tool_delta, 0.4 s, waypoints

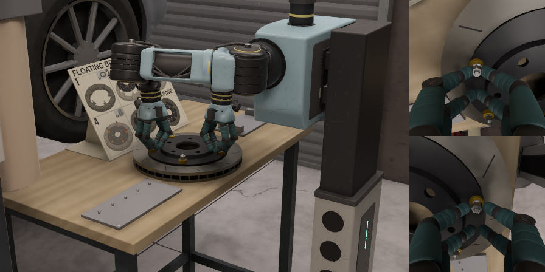R 38 633 1622, -7 99 -8, 78 1 -63, 16, tips 19 -16 130, 19 16 131, -19 10 128, -19 -9 128. L -145 632 1642, 6 99 -8, 81 0 58, 7, tips 19 11 131, 19 -12 131, -19 -5 128, -19 5 128. Base. Camera 1546, 0 35 94, 100 0 0

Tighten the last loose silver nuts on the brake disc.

R508515499488499386504t500499501i500502500m500508502r500492502 L509484499512499620493t499479489i500531481m500524485r500476484 B500500500
